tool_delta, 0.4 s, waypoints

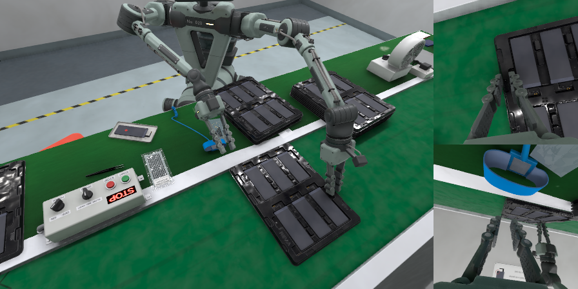R 44 551 473, 41 53 -74, 87 1 49, 23. L 382 612 361, 19 92 -34, -87 0 -49, 16. Camera 631, 2 76 66, 100 -2 0

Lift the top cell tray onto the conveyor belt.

R498500480 L505500503500505499484
